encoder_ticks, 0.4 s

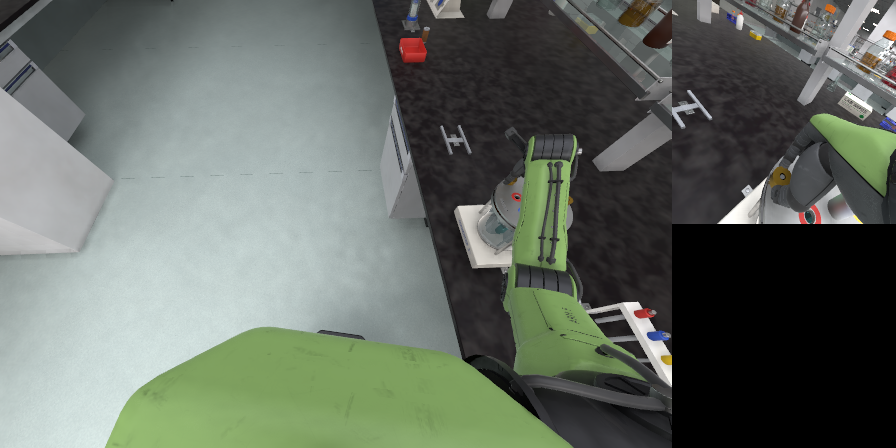R joints 34 26 74 -77 51, 636 -428 1033, 14 8 -99, 55 -83 1, 11, tips 13 28 124, 16 63 125, 7 44 67, -10 40 59. Torso joints 851. Base. Camera 116 8 1589, 48 6 -87, 13 -99 0
2431,2343,2889,1170,2627,11,13,28,124,16,63,125,7,44,67,-10,40,59,851,0,0,2048

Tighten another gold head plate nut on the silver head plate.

2357,2360,2964,1216,2896,0,17,46,119,18,46,118,7,44,64,-10,41,57,851,0,0,2048
